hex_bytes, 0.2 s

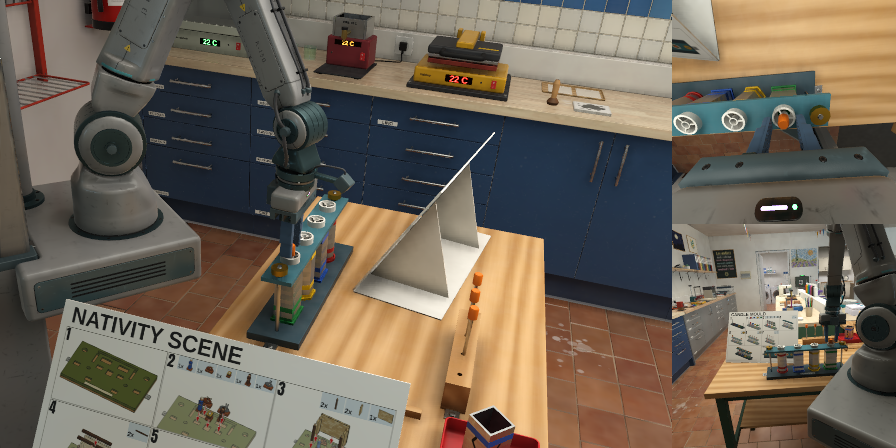R -39 548 999, -3 100 2, -27 2 -96, 34. Base. Camera 714, 3 45 89, 100 -8 0

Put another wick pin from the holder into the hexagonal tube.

85A80671E800800800AFE800800800
